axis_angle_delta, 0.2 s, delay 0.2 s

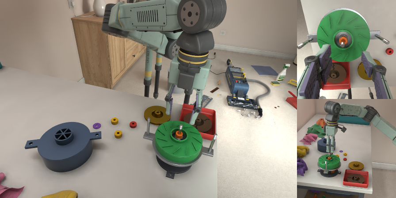R 725 155 181, 0 0 -100, -3 -100 0, 55. Base. Camera 1104 176 489, -77 -23 -59, -32 95 4

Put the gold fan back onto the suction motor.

position: -7.8 -5.1 -3.9; rotation: -0.50 0.27 0.82 0.1; gripper: 3.8
base: 0.0 0.0 0.0
